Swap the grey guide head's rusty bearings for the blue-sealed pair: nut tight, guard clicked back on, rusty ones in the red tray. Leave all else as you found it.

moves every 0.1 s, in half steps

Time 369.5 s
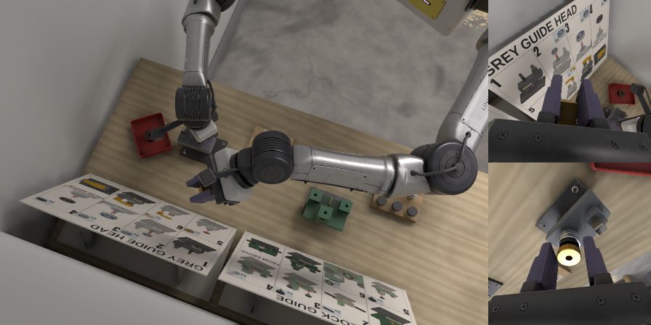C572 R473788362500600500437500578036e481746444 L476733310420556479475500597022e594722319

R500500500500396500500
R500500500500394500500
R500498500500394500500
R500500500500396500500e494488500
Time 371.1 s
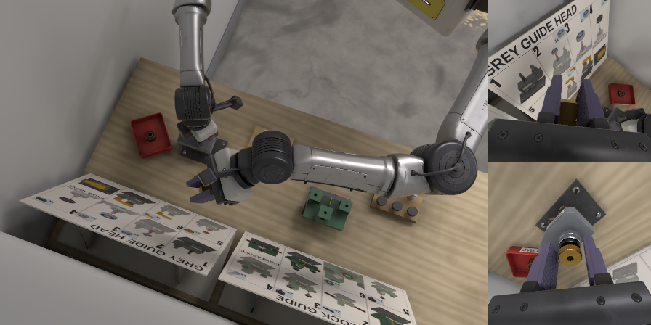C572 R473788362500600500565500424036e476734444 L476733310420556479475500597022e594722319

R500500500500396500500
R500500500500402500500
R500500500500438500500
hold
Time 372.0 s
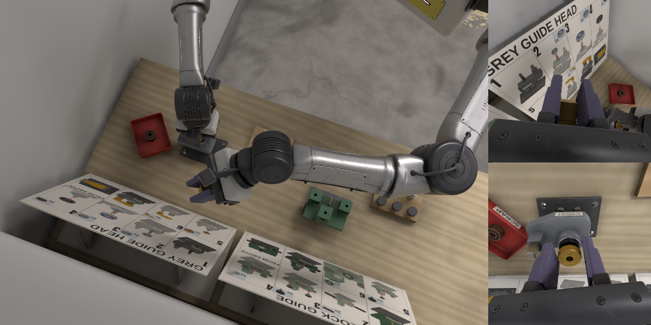C572 R473788362500600500598500480029e476732444 L476733310420556479475500597022e594722319

hold
hold
hold
hold
R500500500500544500500
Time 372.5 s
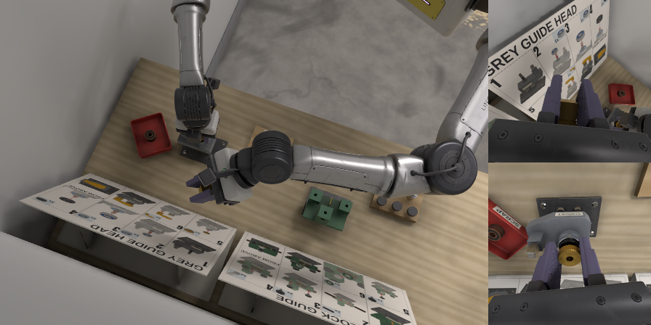C572 R473788362500600500597499477027e476732444 L476733310420556479475500597022e594722319

R500500500500588500500
R500500500502604500500
R500500500500604500500
R498500500500606500500
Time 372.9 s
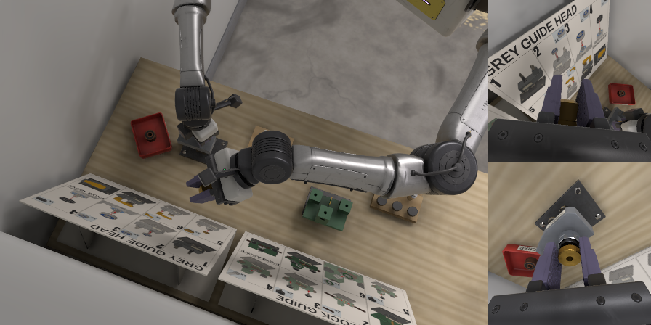C572 R474788362500600500553500415027e476734444 L476733310420556479475500597022e594722319

R498500500500606500500e506518500
R498500502500606500500
R498500502500606500500
R498500502500606500500
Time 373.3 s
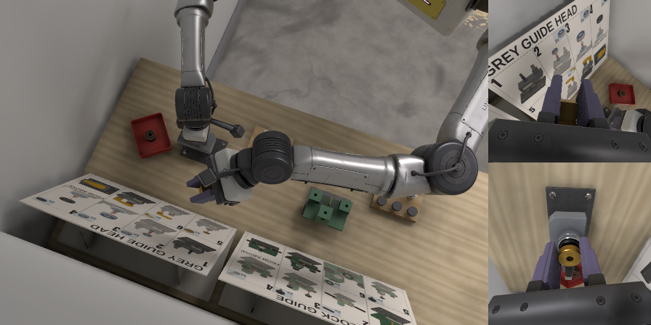C572 R474788362500600500477500403027e477737444 L476733310420556479475500597022e594722319

R498500502500604500500
R498500502500606500500
R498500502500606500500
R498500504500606500500
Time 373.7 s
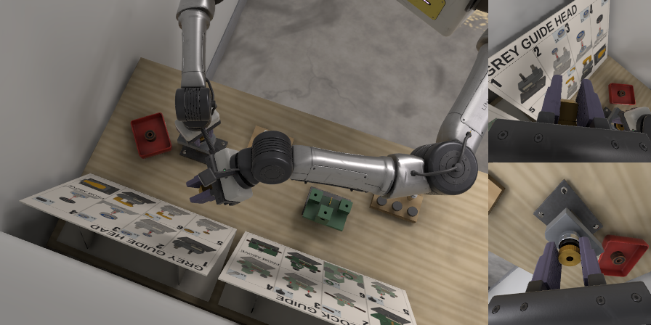C572 R473788362500600500420500440027e478740444 L476733310420556479475500597022e594722319

R500500504500606500500
R500500504500606500500
R500500504500604500500
R500500504500606500500e508522500
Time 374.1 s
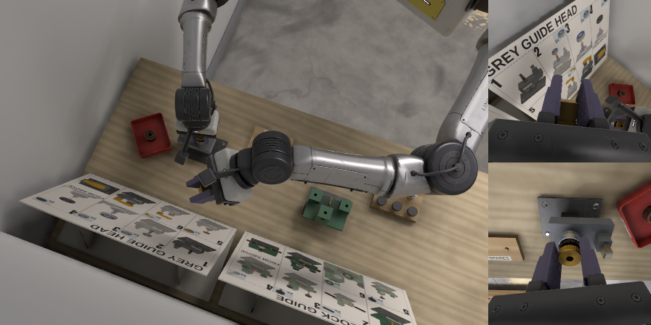C572 R473789362500600500403500524027e480743444 L476733310420556479475500597022e594722319

R500500504500606500500
R500500504500604500500
R502500504500604500500
R502500504500606500500
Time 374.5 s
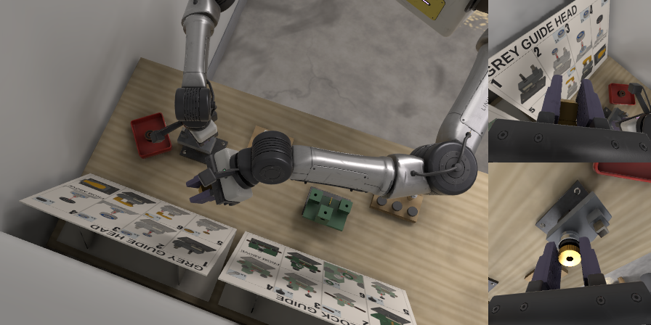C572 R473789362500600500441500581027e481747443 L476733310420556479475500597022e594722319

R502500504500606500500
R502500502500606500500
R502500502500604498500
R502500502500604498500e516524497
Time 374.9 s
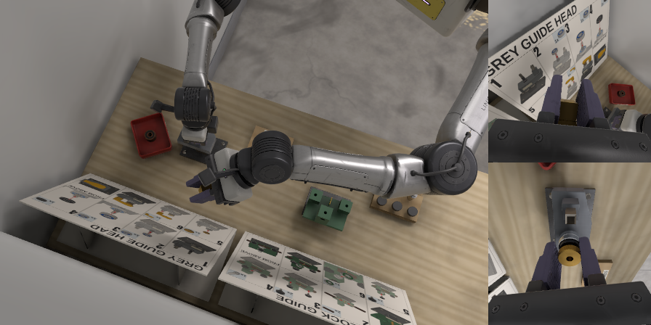C572 R473789362500600500516500599027e484750443 L476733310420556479475500597022e594722319

R502500502500606500500
R502500502500606500500
R502500500500604500500
R502500500500606500500
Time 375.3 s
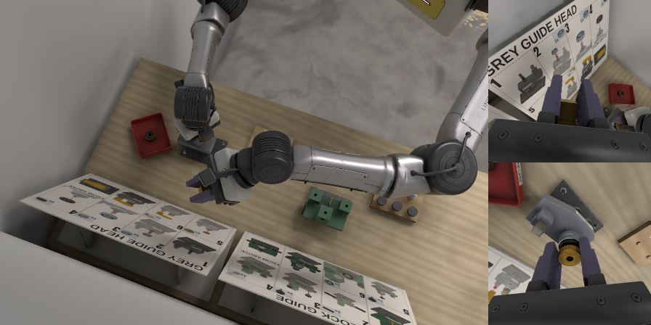C572 R473789362500600500587500550027e487755442 L476733310420556479475500597022e594722319

R502500500500598500510
R500500500500560500509
R500500500500522500500
hold
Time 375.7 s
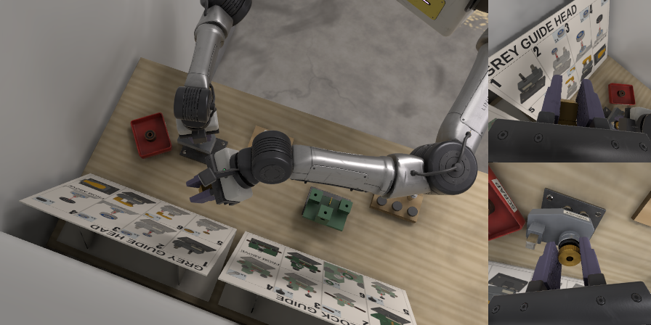C572 R473789362500600500599500515027e489758441 L476733310420556479475500597022e594722319

hold
hold
hold
hold
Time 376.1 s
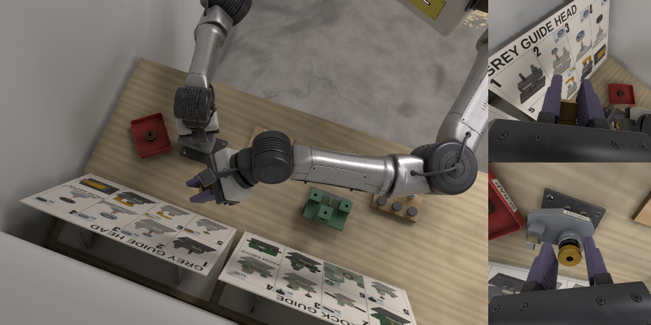C572 R473789362500600500599500515036e489758441 L476733310420556479475500597022e594722319

R500500500500492500500
R500500500500456500500
R500500500500418500500
R500498500500398500500e486484507
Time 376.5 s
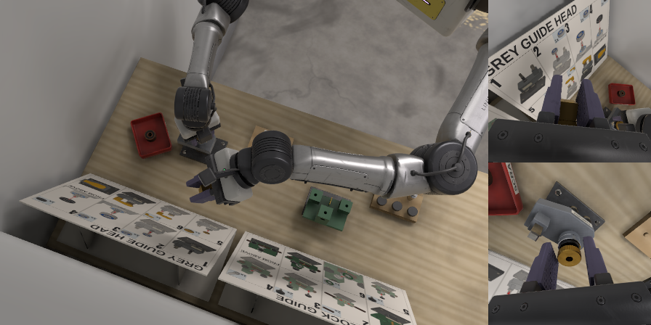C572 R473789362500600501589500545036e488756441 L476733310420556479475500597022e594722319

R500498500500394500500
R500500500500394500500
R500500500500396500500
R500500500500396500500
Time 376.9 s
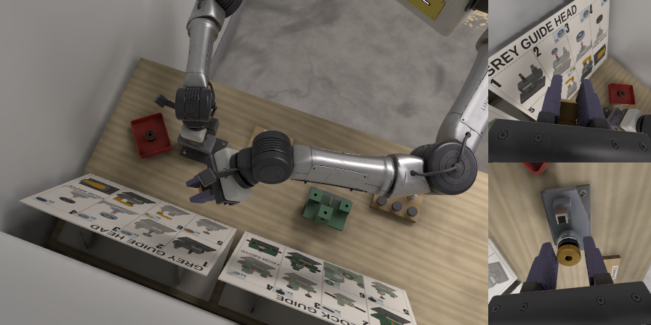C572 R473789362500600500521500598036e484752443 L476733310420556479475500597022e594722319

R500500500500396500500
R500500500500394498500
R500498500500394498500
R500500500500394500500
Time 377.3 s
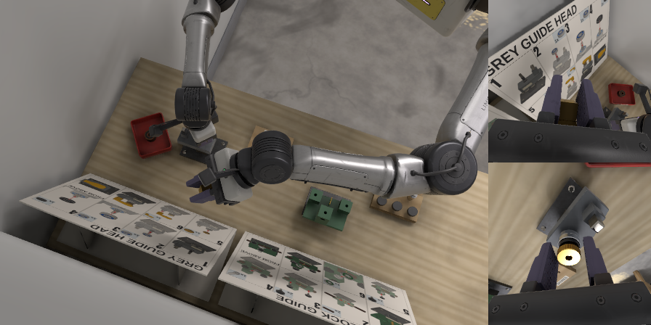C572 R473789362500600500445500584036e482747443 L476733310420556479475500597022e594722319

R500500500500396500500
R500500500500396500500
R500498500500394500500e494488502
R500500500500394500500
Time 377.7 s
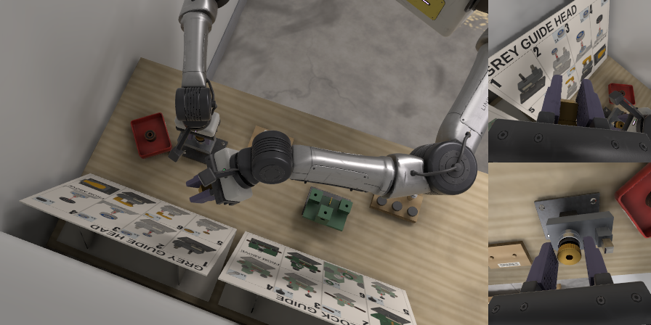C572 R473789362500600500402500519036e480744444 L476733310420556479475500597022e594722319

R500500500500394500500
R498500500500396500500
R500500500500396500500
R500500500500394500500
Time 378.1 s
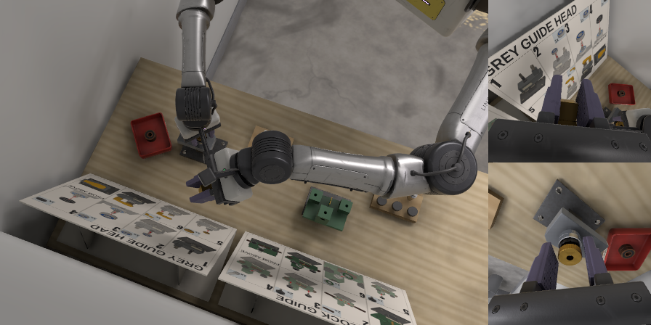C572 R473789362499600500417499444036e478740444 L476733310420556479475500597022e594722319

R500500500500394498500
R500500500500396500500
R500498500500396500500
R500500500500394500500
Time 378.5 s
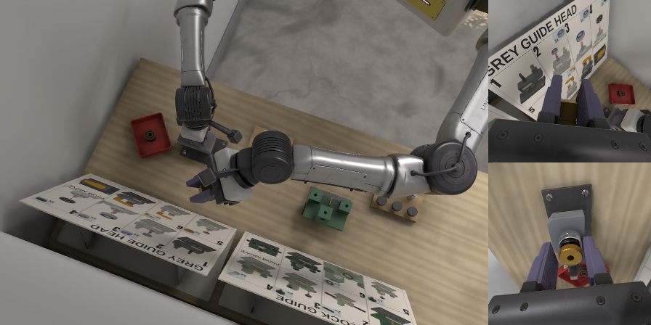C572 R473789362500600500481500402036e477737444 L476733310420556479475500597022e594722319

R500500500500394500500
R500500500500394500500
R500500500500396500500
R500500500502394500500
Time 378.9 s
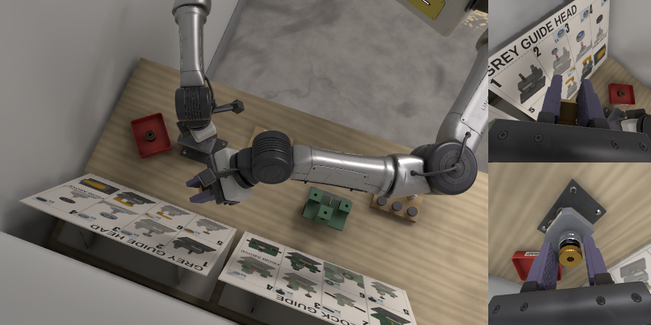C572 R473789362500600500557500418036e476734444 L476733310420556479475500597022e594722319

R500498500500394500500
R500500500500396500500
R498500500500402500500
R500500500500438500500
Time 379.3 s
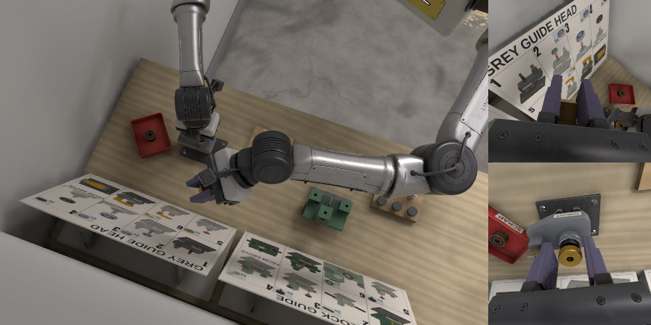C572 R473789362500600500596500471036e476732443 L476733310420556479475500597022e594722319

hold
R500500500
R498500500500500500465
hold
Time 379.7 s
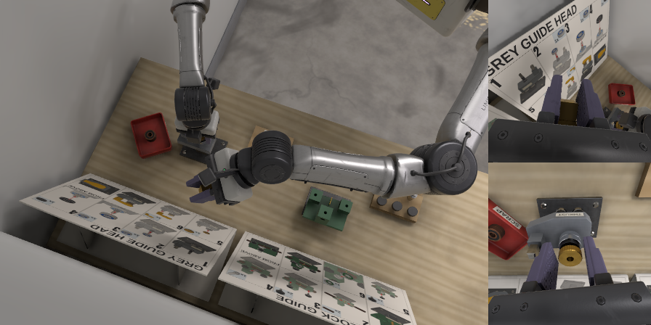C572 R473789362500600500598500481036e476732443 L476733310420556479475500597022e594722319

hold
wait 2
R500500500
hold
hold
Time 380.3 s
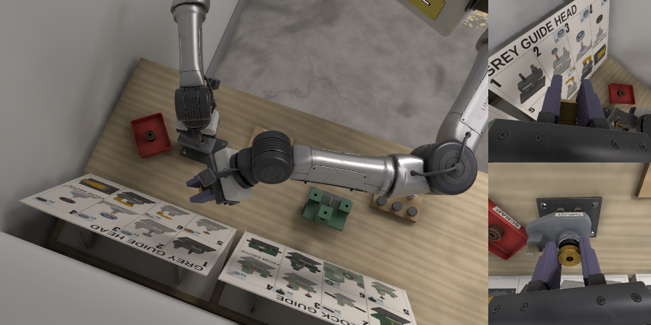C572 R473789362500600500598500481027e476732443 L476733310420556479475500597022e594722319

R500500500500544500500e504514500
R500500500500588500500
R500500500500606500500
R500500500500606500500
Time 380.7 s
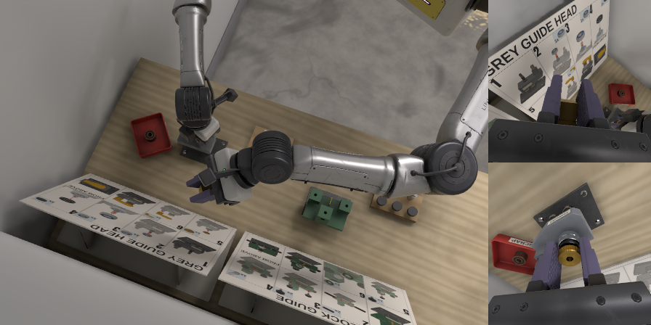C572 R474789362500600500569500427027e476734444 L476733310420556479475500597022e594722319

R498500500500606500500
R498500500500604500500
R498500502500604500500
R498500502500606500500
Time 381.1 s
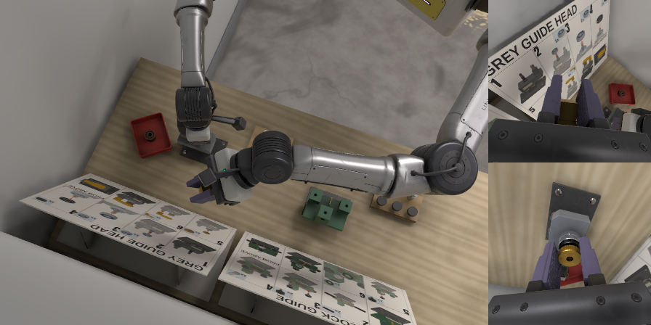C572 R474789362500600500507500400027e477736444 L476733310420556479475500597022e594722319

R498500502500606500500
R498500502500606500500
R498500502500606500500
R498500502500606500500
